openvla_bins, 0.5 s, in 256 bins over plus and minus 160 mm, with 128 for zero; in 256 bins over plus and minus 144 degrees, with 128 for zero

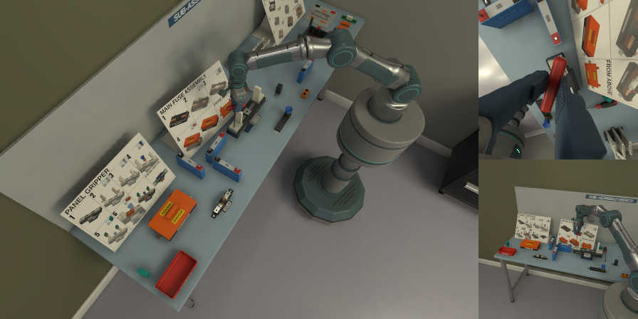R -19 -241 1349, -6 47 88, -34 -84 43, 17. Base. Camera 1334, 6 -47 -88

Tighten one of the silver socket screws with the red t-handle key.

125 128 123 130 113 99 0 128 128 128
